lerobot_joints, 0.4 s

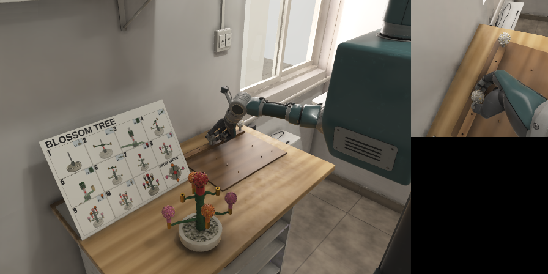R joints 32 25 -33 71 23 -63 125, 675 -186 59, 52 56 -65, 13 -80 -58, 29, tips 15 24 124, 24 68 126, 6 68 126, -10 40 63, -22 39 57. Torso joints 817. Camera -97 619 703, 61 -61 -50, -70 -71 1
{"j1.pos": 31.9, "j2.pos": 25.0, "j3.pos": -32.7, "j4.pos": 71.4, "j5.pos": 22.9, "j6.pos": -62.5, "j7.pos": 125.3, "grip.pos": 30, "thumb_x.pos": 14.9, "thumb_y.pos": 24.5, "thumb_z.pos": 124.4, "index_x.pos": 23.9, "index_y.pos": 68.0, "index_z.pos": 125.5, "middle_x.pos": 6.2, "middle_y.pos": 68.0, "middle_z.pos": 125.8, "ring_x.pos": -10.0, "ring_y.pos": 40.5, "ring_z.pos": 62.9, "little_x.pos": -21.7, "little_y.pos": 39.2, "little_z.pos": 56.7, "t1.pos": 816.6}

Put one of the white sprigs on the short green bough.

{"j1.pos": 32.5, "j2.pos": 26.3, "j3.pos": -32.6, "j4.pos": 76.3, "j5.pos": 24.6, "j6.pos": -66.7, "j7.pos": 124.3, "grip.pos": 14, "thumb_x.pos": 15.1, "thumb_y.pos": 28.9, "thumb_z.pos": 123.5, "index_x.pos": 24.0, "index_y.pos": 66.2, "index_z.pos": 125.5, "middle_x.pos": 6.2, "middle_y.pos": 65.7, "middle_z.pos": 125.3, "ring_x.pos": -10.1, "ring_y.pos": 40.7, "ring_z.pos": 63.3, "little_x.pos": -21.2, "little_y.pos": 39.5, "little_z.pos": 57.1, "t1.pos": 816.7}
